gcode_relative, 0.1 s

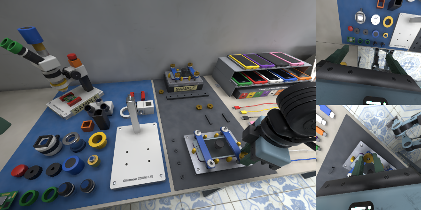R 355 -266 58, 1 0 -100, -86 52 -1, 27. L 335 300 264, 1 1 -100, 0 -100 -1, 110. Base. Camera 223 -2 413, 71 -2 -71, -3 -100 0

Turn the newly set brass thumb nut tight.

T1 G91 G1 X0.4 Y0.9 Z-0.1 A0.1 B0.0 C-11.8 S14.8
